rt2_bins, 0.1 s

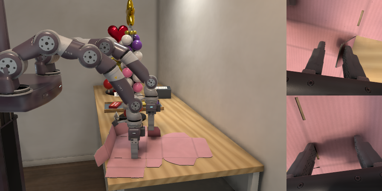R 513 -75 15, 0 0 -100, 1 100 0, 76. L 585 81 72, -1 -14 -99, 1 99 -14, 36. Base. Camera 584 -1220 572, -3 97 -25, 100 2 -1

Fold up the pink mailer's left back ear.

0 128 128 128 128 128 128 49 128 121 120 128 128 128 157 128 128 128
